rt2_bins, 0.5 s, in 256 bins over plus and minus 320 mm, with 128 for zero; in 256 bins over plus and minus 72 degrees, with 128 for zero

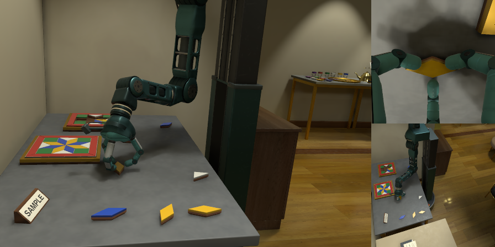R 336 223 12, 0 0 -100, -51 -86 0, 39, tips 0 -27 137, 24 14 136, -24 14 136. Base. Camera 420 1167 419, -28 -92 -27, -96 27 7

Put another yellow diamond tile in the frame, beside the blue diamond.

0 128 128 126 128 128 128 223 128 130 127 125 126 126 131 126 126 128 128 128
